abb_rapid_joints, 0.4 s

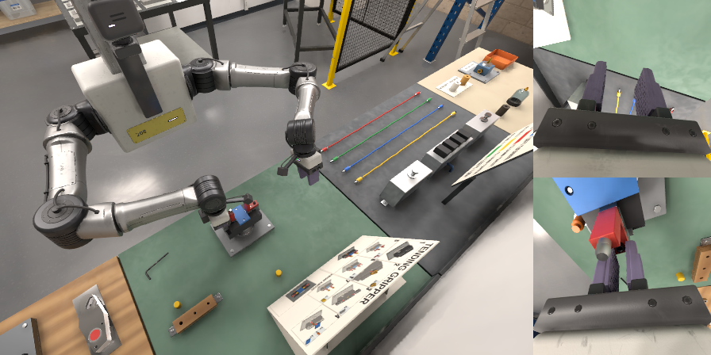R joints 92 16 -96 93 -88 85 -5, 513 -2 130, 0 0 -100, 99 -15 0, 13. L joints 89 54 -82 102 -105 86 -47, 580 311 196, 32 4 -95, -94 8 -32, 38. Torso joints 342. Base. Camera 893 -89 868, -47 34 -81, 59 81 0
T_ROB_R: MoveAbsJ [92.4,16.4,-95.9,93.2,-88.0,84.5,-4.6], vmax, fine, tool0;
T_ROB_R: g_MoveTo 12.7;
T_ROB_L: MoveAbsJ [89.1,54.5,-82.5,102.1,-104.7,85.8,-46.8], vmax, fine, tool0;
T_ROB_L: g_MoveTo 37.6;
Set_torso [342.3];
Set_base [0.0,0.0,0.0];

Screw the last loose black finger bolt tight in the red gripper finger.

T_ROB_R: MoveAbsJ [92.0,15.4,-95.2,90.3,-88.0,85.2,-62.7], vmax, fine, tool0;
T_ROB_L: MoveAbsJ [89.2,54.5,-82.4,102.0,-104.5,85.9,-46.9], vmax, fine, tool0;
Set_torso [341.0];
Set_base [0.0,0.2,0.0];
